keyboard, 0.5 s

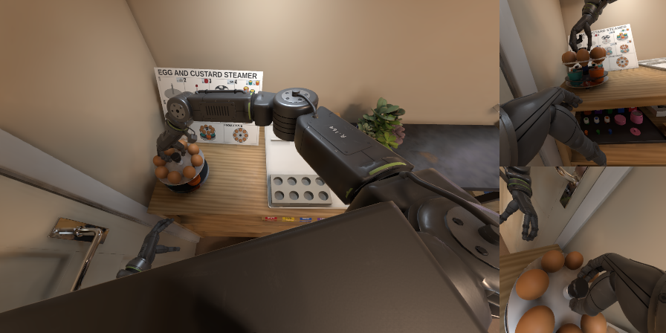R -260 492 325, 3 100 1, -94 3 -35, 35, tips 12 16 104, 20 63 106, 5 64 106, -8 34 52, -18 33 47. L -264 622 84, 48 78 41, 33 27 -90, 81, tips 13 10 103, 18 -89 104, 3 -90 105, -11 -90 102, -24 -88 86. Base. Head -15 60. Camera 630, 0 87 50, 100 0 0

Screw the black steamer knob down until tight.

R> a1 s1 q15 x10 thumb 1 1 0 index 0 -8 -1 middle 1 -9 -1 ring -1 0 2 little 0 0 2
